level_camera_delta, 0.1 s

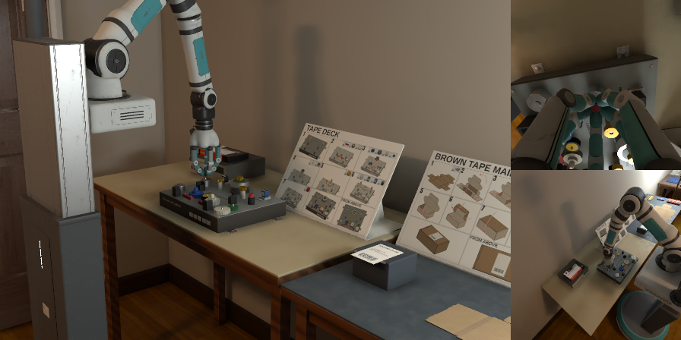R -171 582 2119, 0 100 0, 90 0 -44, 11, tips 0 -14 146, 13 -4 146, 8 11 146, -8 11 147, -13 -4 146. Base. Camera 1484, 0 26 96, 100 0 0

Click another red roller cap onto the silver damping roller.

R500505500500500500489t500507496i489504494m494492494r506491494l509503494 B500500500
